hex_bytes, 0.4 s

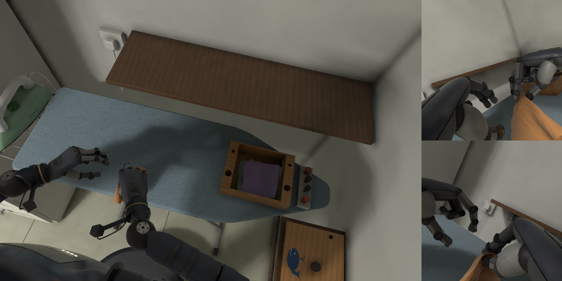R -208 821 311, -32 76 56, -7 -61 79, 0, tips 14 35 125, 23 49 125, 6 50 126, -10 43 56, -22 41 51. L -282 819 330, 73 67 15, -50 66 -56, 38, tips 15 -20 125, 24 -73 125, 6 -73 125, -10 -40 66, -21 -39 59. Base. Camera 1833, 6 88 47, 100 -7 0

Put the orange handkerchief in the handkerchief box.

800800800800800800FFF8008008008008008008008008008008008008008008007B98477858008008009BC800800800800800800800800800800800800800800800800800800
